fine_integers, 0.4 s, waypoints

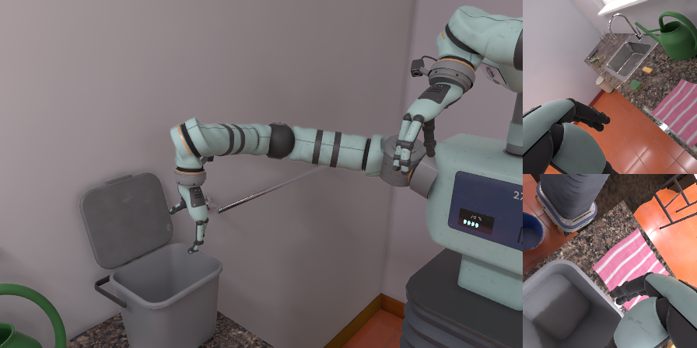R 496 -484 1215, 16 -58 -80, 3 81 -59, 81, tips 12 -10 103, 18 89 104, 4 90 105. L 337 -64 1438, 0 0 -100, -100 0 0, 81, tips 13 10 103, 18 -89 104, 3 -89 105. Camera 937 211 1635, -65 -67 -34, -72 70 0
49555,-48362,121520,-347,28396,-9208,8060,1241,-1043,10319,1782,8924,10418,378,8968,10518,33739,-6408,143783,-22207,22220,47,8060,1268,1026,10333,1784,-8898,10428,339,-8947,10526

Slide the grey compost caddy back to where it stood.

48888,-42431,125204,-341,28438,-9192,8060,1258,-1050,10317,1775,8944,10428,374,8990,10514,33767,-6375,143714,-22215,22217,42,8060,1268,1026,10333,1784,-8898,10428,339,-8947,10526
